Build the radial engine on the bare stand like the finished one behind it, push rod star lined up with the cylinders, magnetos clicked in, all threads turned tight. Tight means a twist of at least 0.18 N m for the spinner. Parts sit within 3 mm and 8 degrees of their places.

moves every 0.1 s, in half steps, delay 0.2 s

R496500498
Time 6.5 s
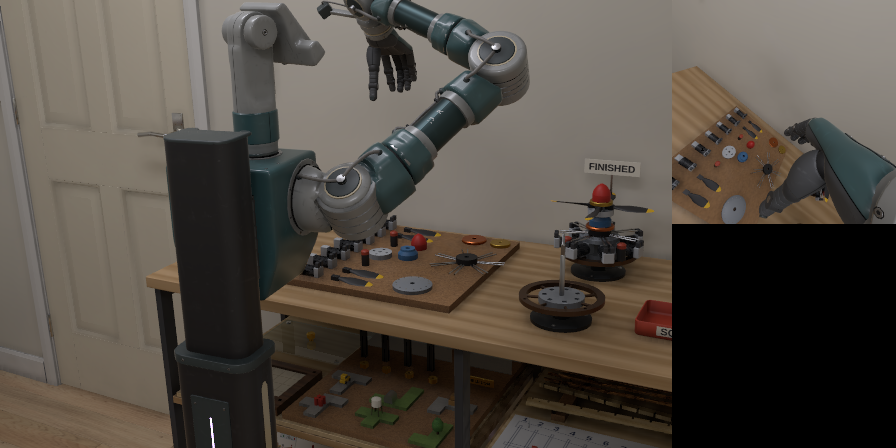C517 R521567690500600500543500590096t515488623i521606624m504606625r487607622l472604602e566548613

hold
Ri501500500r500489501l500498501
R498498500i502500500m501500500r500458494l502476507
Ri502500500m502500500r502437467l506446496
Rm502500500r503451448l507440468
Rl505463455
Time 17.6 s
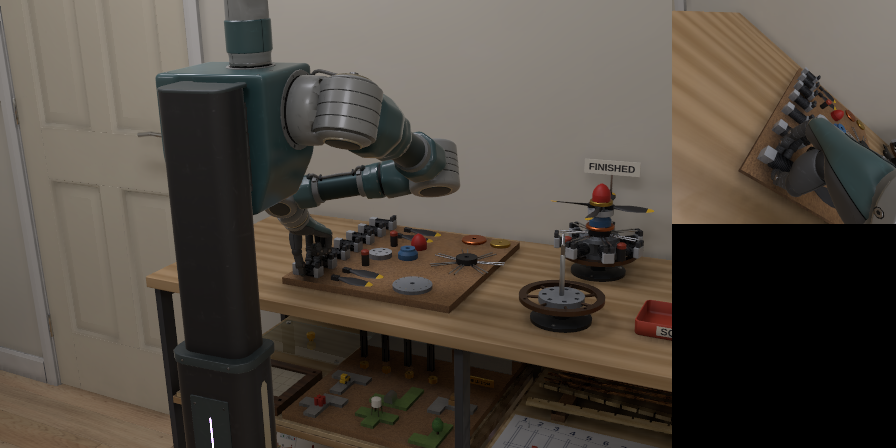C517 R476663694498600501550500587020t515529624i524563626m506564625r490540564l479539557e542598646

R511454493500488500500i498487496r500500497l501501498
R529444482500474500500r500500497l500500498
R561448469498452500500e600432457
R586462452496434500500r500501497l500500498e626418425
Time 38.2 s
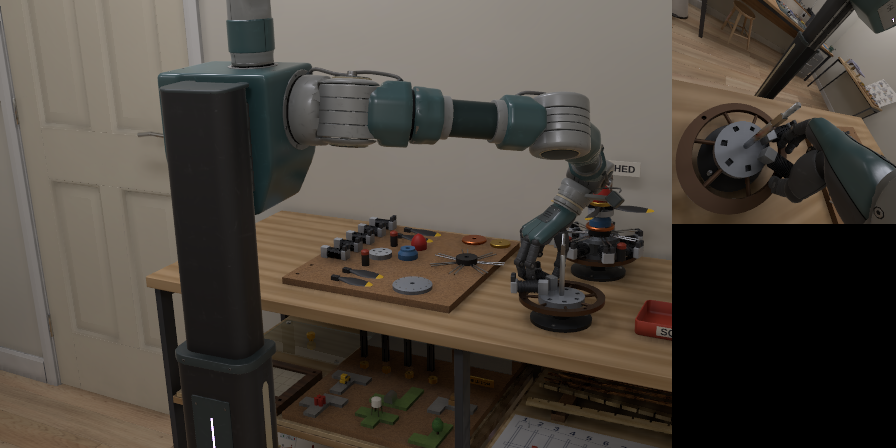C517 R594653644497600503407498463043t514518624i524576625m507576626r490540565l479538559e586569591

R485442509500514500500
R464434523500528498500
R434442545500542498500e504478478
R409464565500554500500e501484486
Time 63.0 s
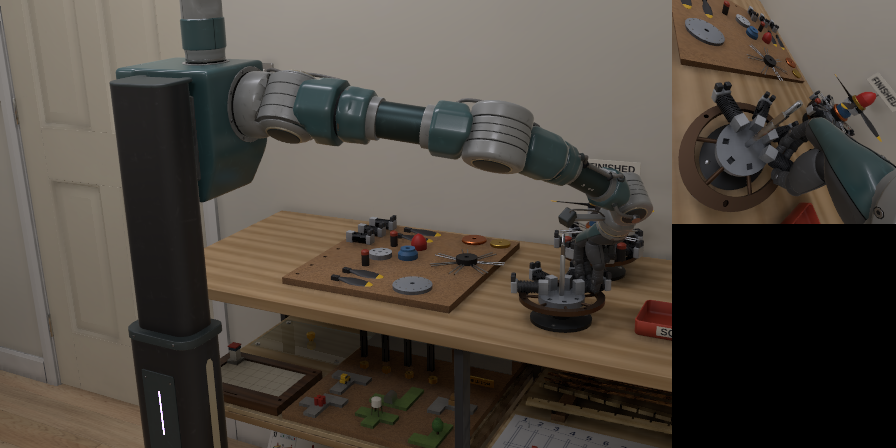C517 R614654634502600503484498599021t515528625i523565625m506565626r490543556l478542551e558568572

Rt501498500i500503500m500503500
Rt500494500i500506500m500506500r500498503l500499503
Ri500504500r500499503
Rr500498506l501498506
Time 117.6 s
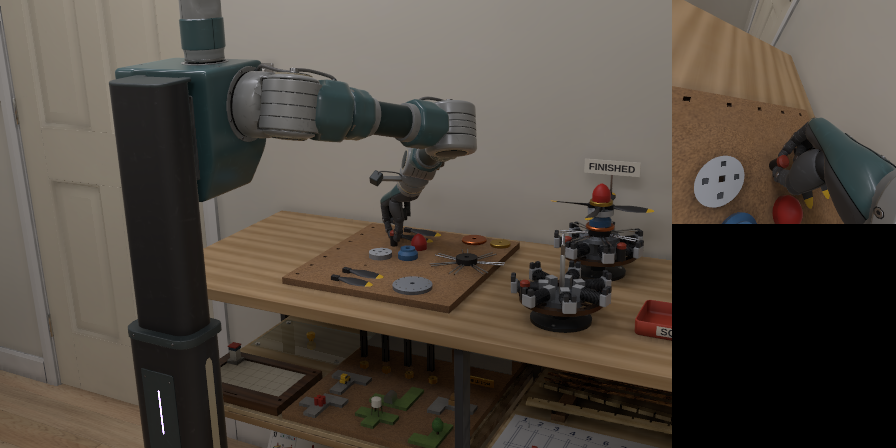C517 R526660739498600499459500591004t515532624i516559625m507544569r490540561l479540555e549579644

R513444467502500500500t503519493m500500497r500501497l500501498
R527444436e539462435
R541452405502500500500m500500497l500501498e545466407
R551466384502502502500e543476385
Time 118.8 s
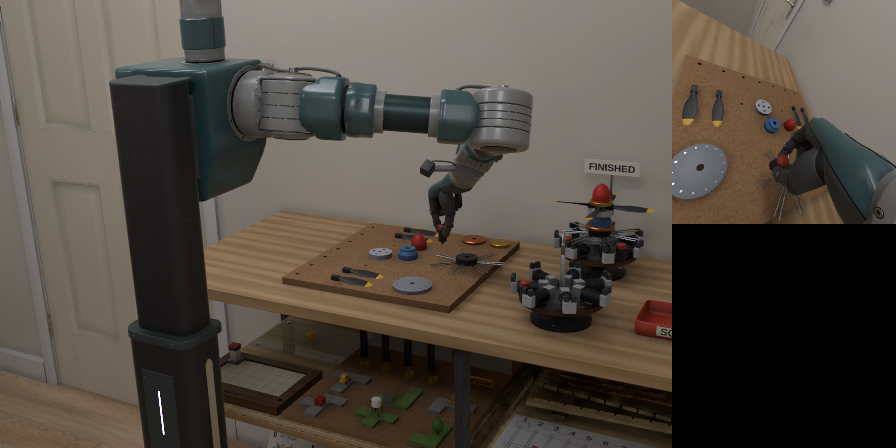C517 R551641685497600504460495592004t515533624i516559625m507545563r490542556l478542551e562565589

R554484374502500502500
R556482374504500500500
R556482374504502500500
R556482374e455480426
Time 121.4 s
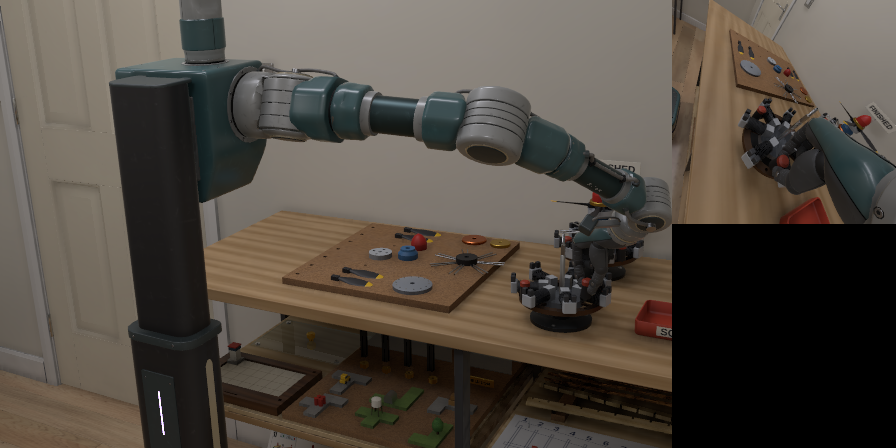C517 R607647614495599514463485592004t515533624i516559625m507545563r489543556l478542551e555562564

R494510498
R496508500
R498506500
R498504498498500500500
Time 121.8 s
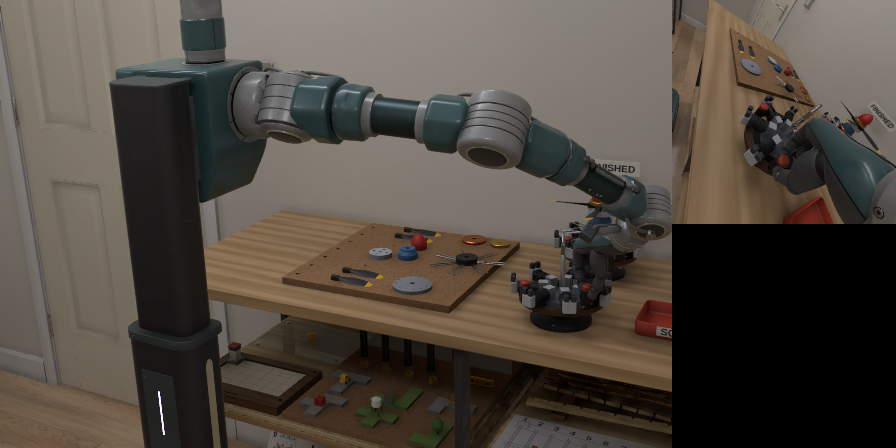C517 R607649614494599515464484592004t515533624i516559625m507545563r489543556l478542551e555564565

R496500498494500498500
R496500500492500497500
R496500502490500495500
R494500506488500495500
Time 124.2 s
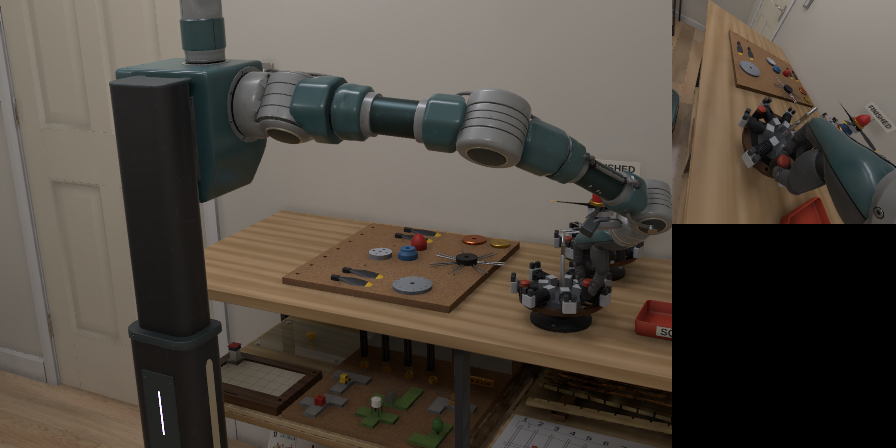C517 R607647614494599514464485592004t515533624i516559625m507545563r489543556l478542551e555563564

hold
R496500500504500498500
R496504502506500498500
R494510498
R494512498
R496512498
R496508500
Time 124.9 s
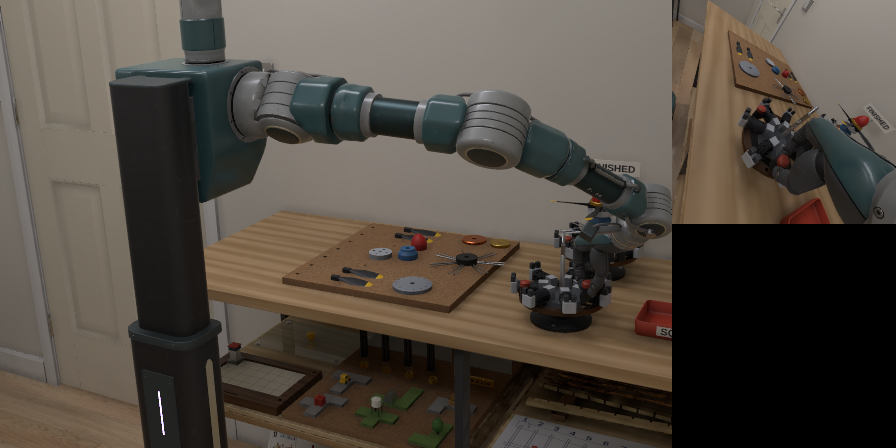C517 R607648614495598517464482591004t515533624i516559625m507545563r489543556l478542551e555564564

R496504498
R496502498496500498500
R498500498494500496500
R496500500492500495500
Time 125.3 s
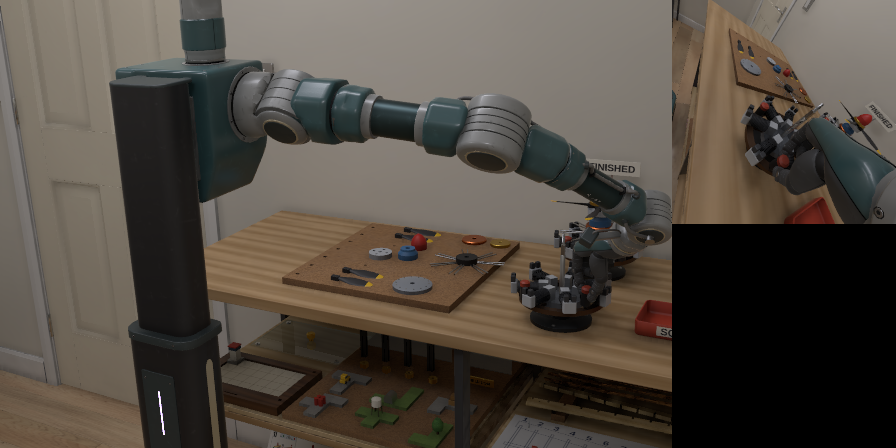C517 R607650614494598517464482592004t515533624i516559625m507545563r489543556l478542551e555565565

R496500502488500495500
R493502508486500495500
R495504508488500495500
R496504506490500497500
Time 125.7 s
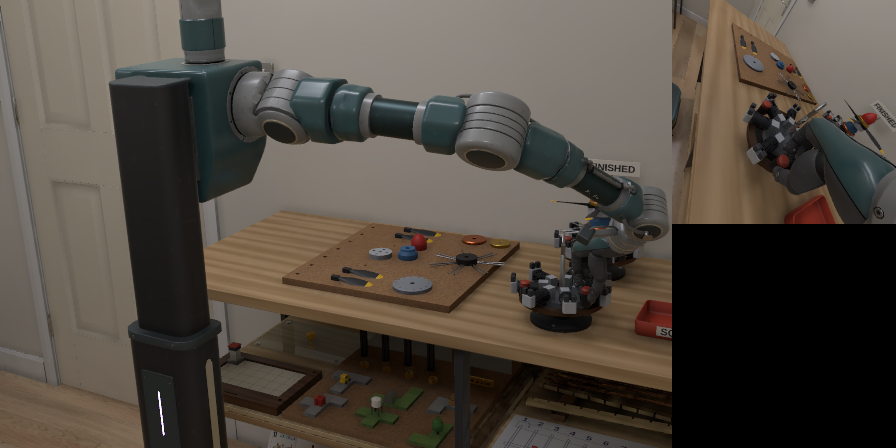C517 R607651614497599511463488592004t515533624i516559625m507545563r489543556l478542551e555564564

R496502504
R496502502
R496502500
hold
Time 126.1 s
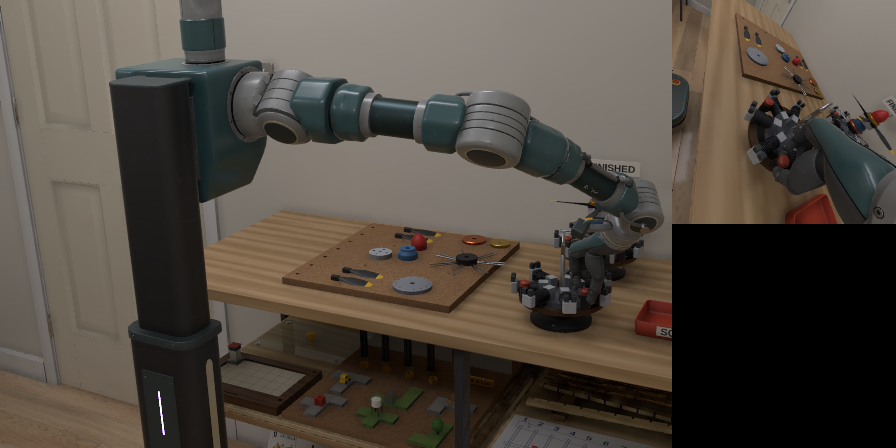C517 R607652615499600504463496593004t515533624i516559625m507545563r489543556l478542551e555563564

hold
hold
R496498500
hold
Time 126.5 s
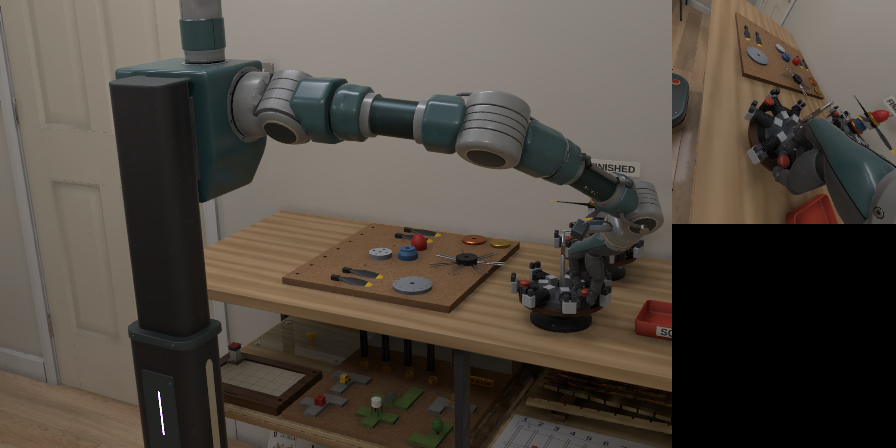C517 R607652615499600504463496593004t514533624i516559625m507545563r489543556l478542551e555563564

R496496502
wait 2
R496498500500500498500t501510497i501490497
Rt500501500i500500501
Rt500499500i500501500
Rt500499500i500501500
Rt500498499i500502499
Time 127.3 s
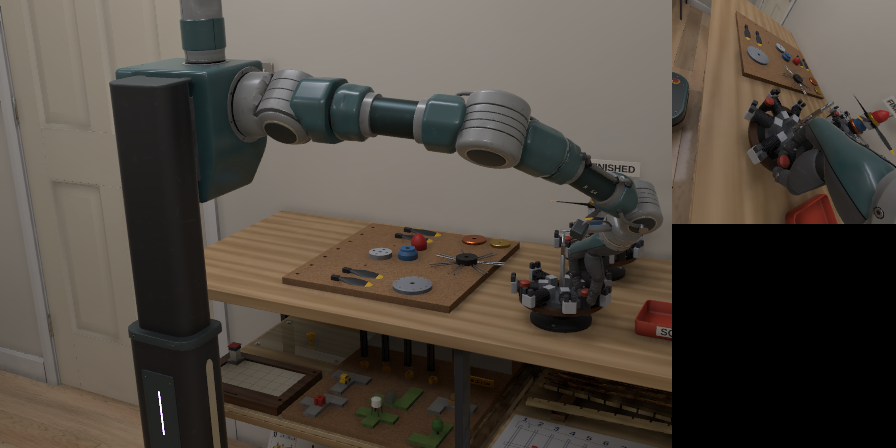C517 R607652615500600504463496593006t514532624i515560626m507545563r489543556l478542551e555563564

Ri500503500
Rt501493500i500507500m500499504r500499504l500499503
Rt501494501i500507500
Rm499499509r501497504l501498506
Ri499503500m499500506r500499505
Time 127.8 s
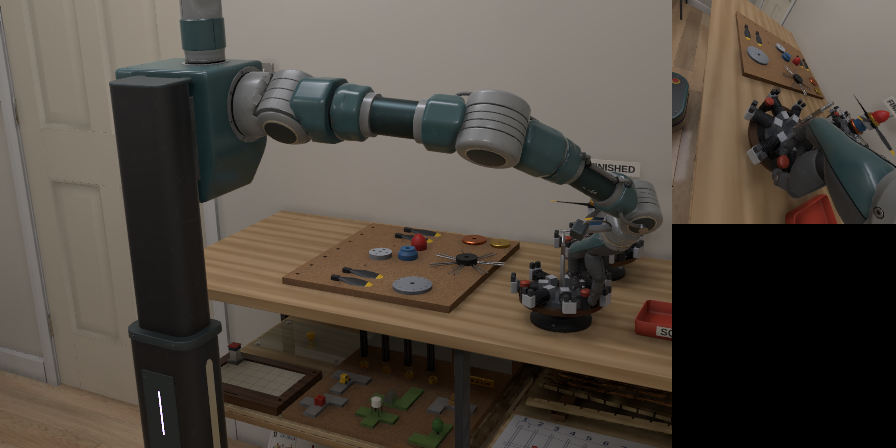C517 R607652615500600504463496593012t514528624i516565625m507544563r490542557l478541552e555563564

R496496500t500494500i499507500m500500506r500499505l500500503
R498492500t500489500i500512500m500500502r500501503l500500502
R498484500t500484500i500515500m500500502r500500502
R496472500t500482500i500517500r500500502l501500501
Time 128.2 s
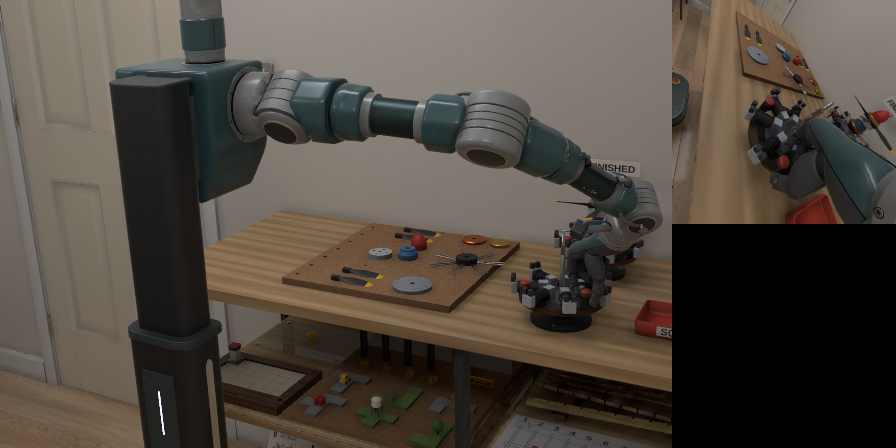C517 R607652615500600504463496593020t515522624i515572625m506543572r490540563l478539557e555563564

R496448500500502502500t500482500i500517500l501500501
R496424500498502504500t500483499i500515499
R494400502498502506500i500510499
R490380501498502506500
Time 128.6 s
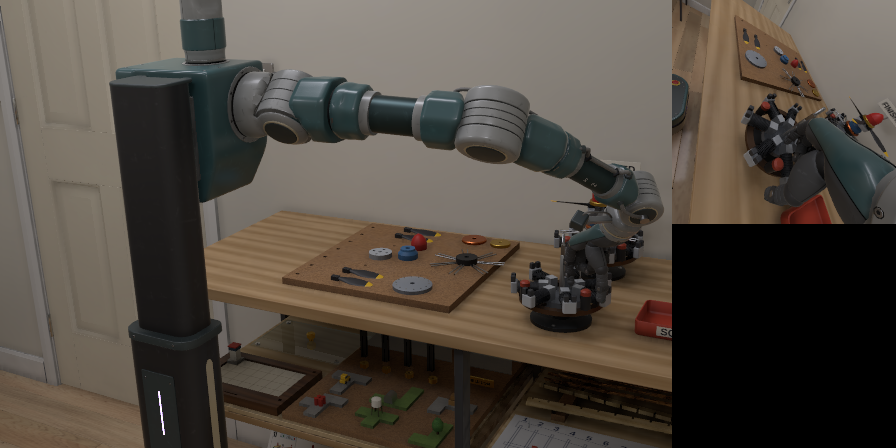C517 R607646615500600504463496593052t515501625i515593626m506543574r490540566l479539559e554560562

R480368500497504508500
R466374501495504510500
R431424507495504512500
R401482514495504512500
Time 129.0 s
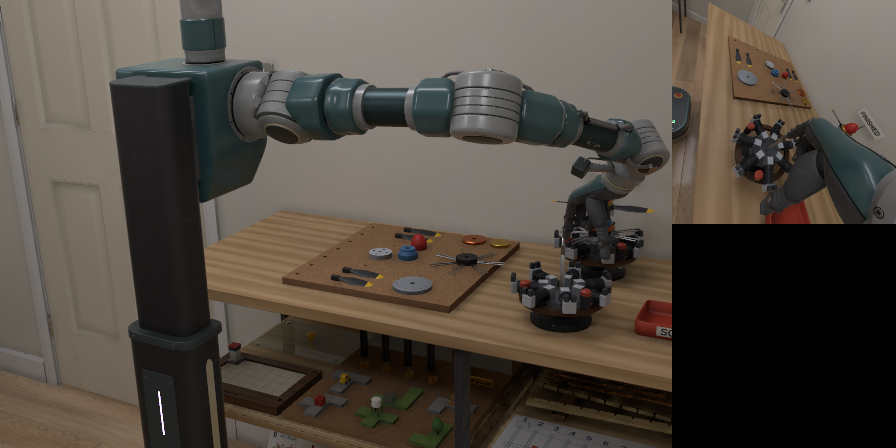C517 R605624615496600502465496594068t515490624i515603624m506543574r490540566l479539559e550553555

R387528536495504514500
R391550558495504514500
R402560579495504514500
R409560587495504512500
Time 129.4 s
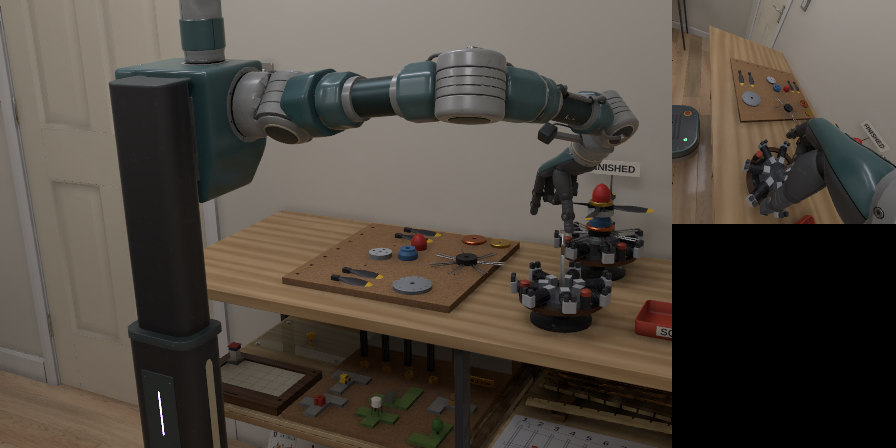C517 R587616618488599498468498595068t515490624i515603624m506543574r490540566l479539559e544544548

R411558591495504512500
R411558591495504512500
R411558591497504512500
R411558591497504512500
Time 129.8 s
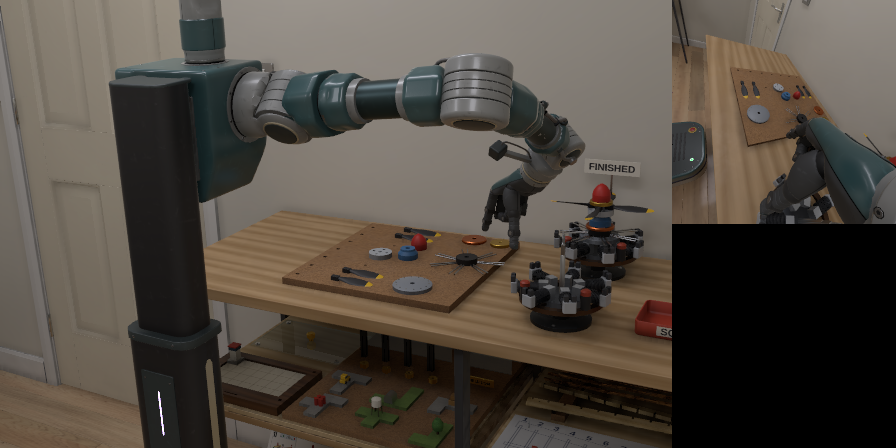C517 R568628635479598494471499596068t515490624i515603624m506543574r490540566l479539559e548549553

R411558591497504510500
R411556589497504510500
R418554582497502508500
R426550573498502506500
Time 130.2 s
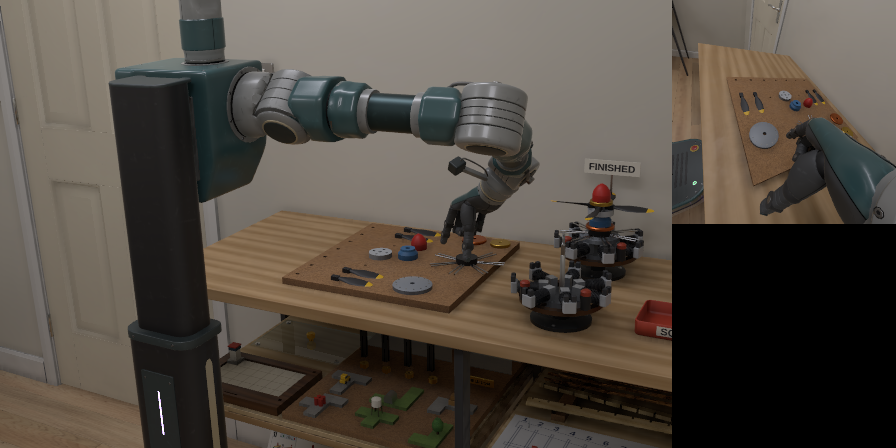C517 R549640653470595492473500596068t515490624i515603624m506543574r490540566l479539559e554561563

R442546556500502504500e510548551
R457542541500502504500
R476534522
R487526507
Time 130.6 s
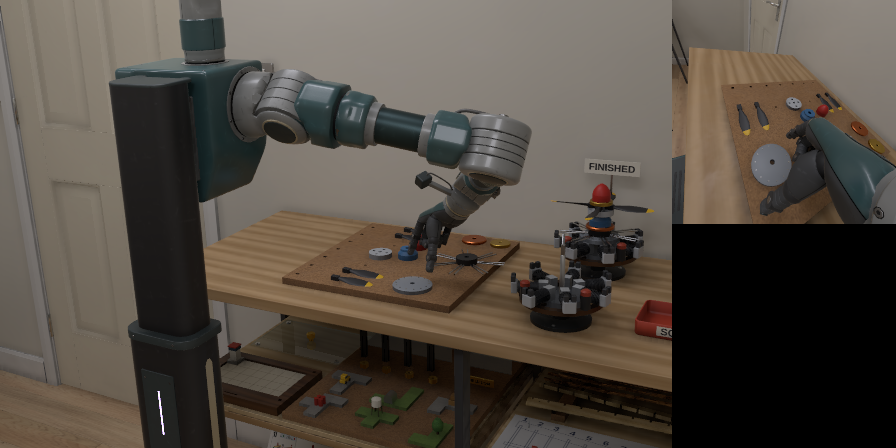C517 R535651668465593491474500597068t515490624i515603624m506543574r490540566l479539559e558574575

R496514500
hold
hold
hold
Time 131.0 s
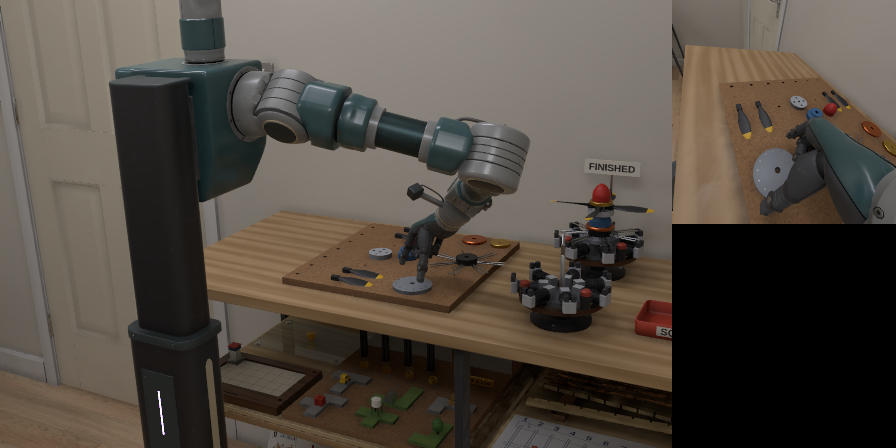C517 R532657671464593490475500597068t515490624i515603624m506543574r490540566l479539559e558578579

R500514500500500502500
R502528502500502504500
R502532500
R500524500
R496516500
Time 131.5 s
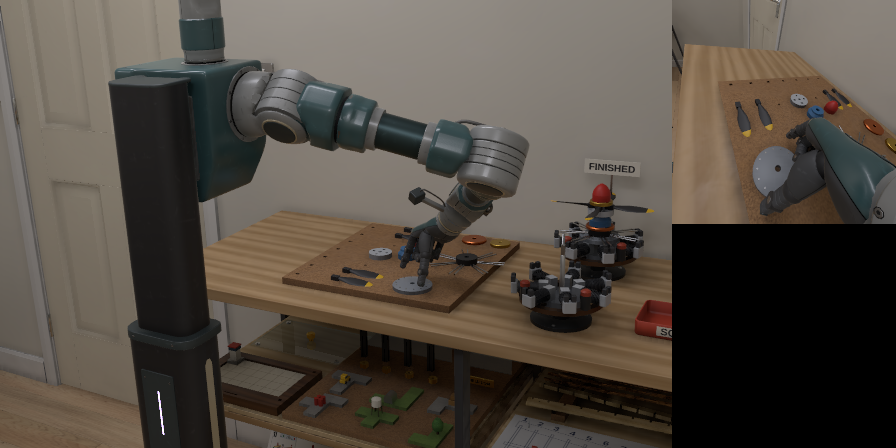C517 R532659671463592491475500597068t515490624i515603624m506543574r490540566l479539559e558580580

R496508500
R496504498
R498504498
hold
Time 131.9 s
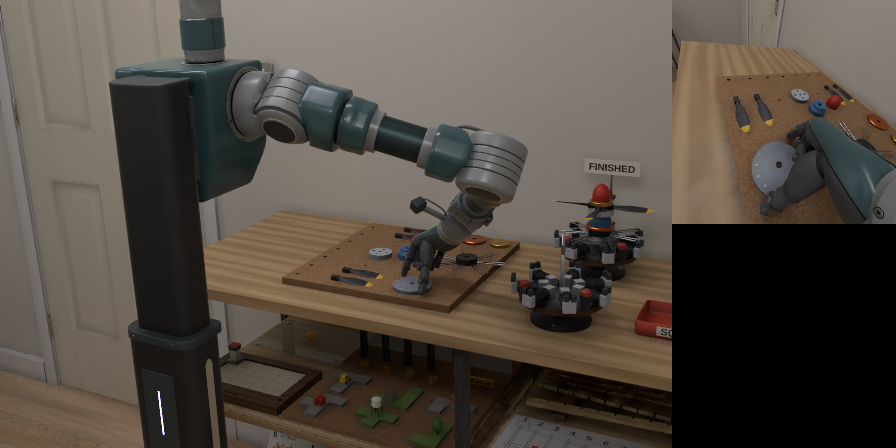C517 R532663672462592491476500597068t515490624i515603624m506543574r490540566l479539559e557582581

hold
hold
R496500500
R496502500
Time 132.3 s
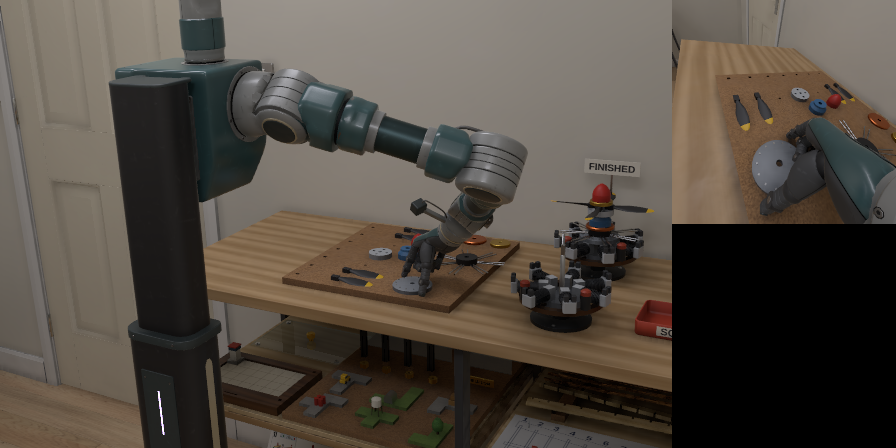C517 R532664671462592491476500597068t515490624i515603624m506543574r490540566l479539559e557582581

hold
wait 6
R496502500t500507501i500495501
hold
Rt500508501i500494501
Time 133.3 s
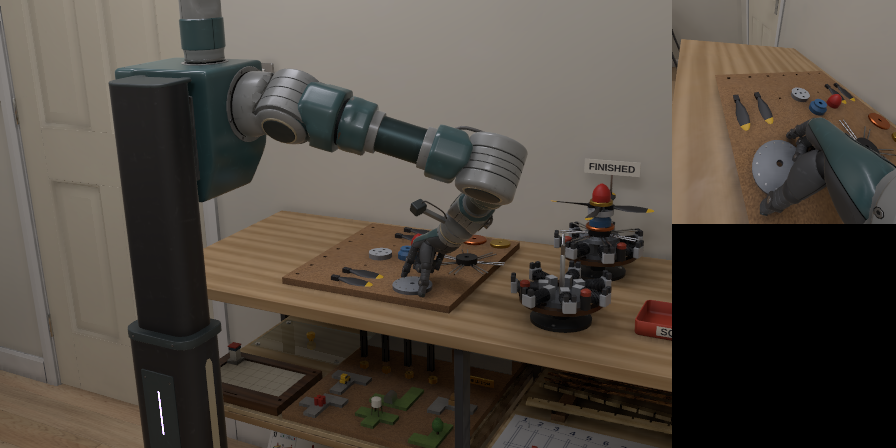C517 R532664671462592491476500597068t515490624i515603625m506543574r490540566l479539559e557583581

Rt500508501i500492501
hold
Rt500507501i500493501
Rt500507501i500492501
hold
Rt499507500
Ri500493500
Rt499507500
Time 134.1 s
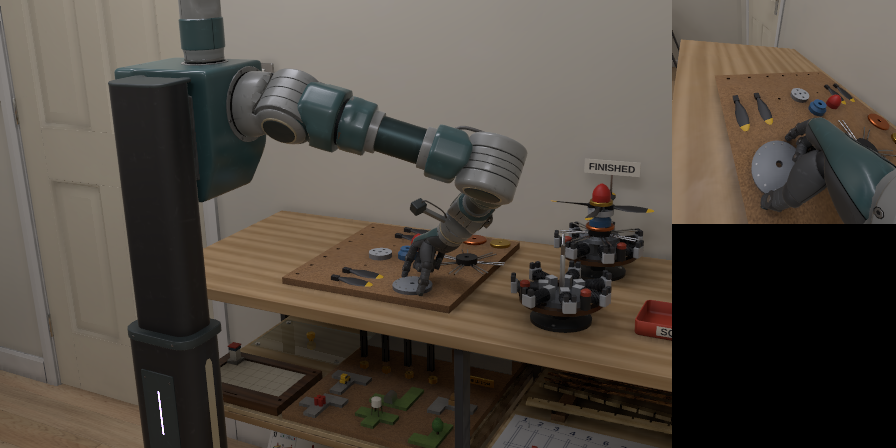C517 R532664672462592491476499597060t516496624i515597625m506543574r490540566l479539559e557583581

Rt499508501i500492501
Rt499508501i500491501
Ri499491501
R496506498i499492500
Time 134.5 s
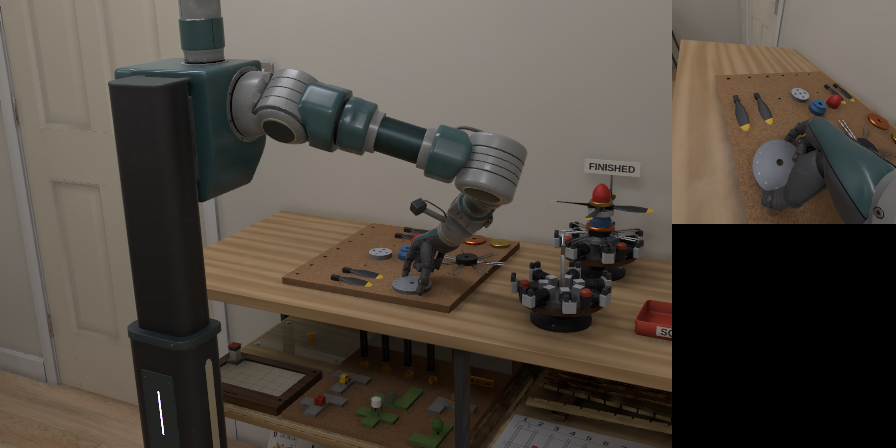C517 R532664672462592491476499597055t516499624i516595625m506543574r490540566l479539559e557583581

Rt498502500
Rt499507501i500494501r500500499
Rt499512501i500489501m500500498r500500497l500500498
Rt499517501i500485501m500500497
Rm500500497r500500497l501500497
Ri500485501m500500497r500500497
Rm500500497r500500497l501501498
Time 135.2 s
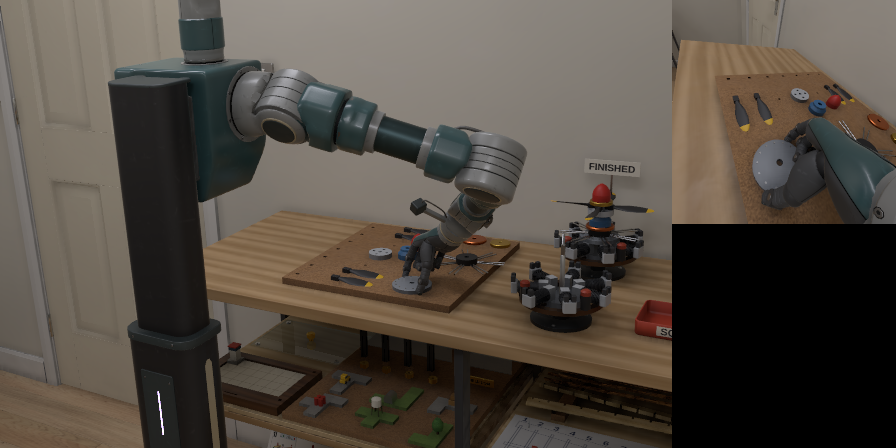C517 R532664672462592491476499597053t517500624i515592625m506543572r490540564l479539558e557583581

Rm500500497r500500497l500500498
hold
Rm500500497r500501497l500500498
hold
